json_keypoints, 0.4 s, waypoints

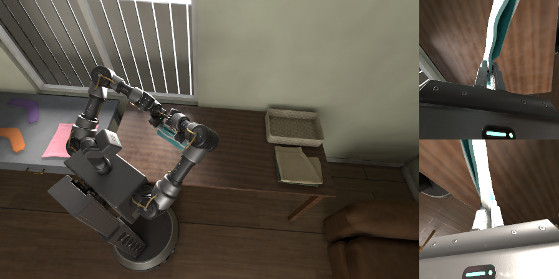R 491 -94 284, 14 0 -99, 99 1 14, 9. L 489 100 284, 15 0 -99, -99 0 -15, 9. Base. Camera -67 -624 1408, 48 31 -82, 58 -81 4
{"right": {"points": [474.2, -94.6, 402.7, 476.2, -94.6, 281.8, 505.1, -94.4, 285.8]}, "left": {"points": [471.8, 99.1, 402.5, 474.8, 99.5, 281.6, 503.7, 99.6, 285.9]}, "base": [0.0, 0.0, 0.000]}

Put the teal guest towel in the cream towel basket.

{"right": {"points": [474.1, -94.4, 402.9, 478.1, -94.4, 282.3, 503.1, -94.4, 285.7]}, "left": {"points": [471.6, 99.4, 402.6, 476.7, 99.8, 282.1, 501.6, 99.8, 285.7]}, "base": [0.0, 0.0, -0.044]}
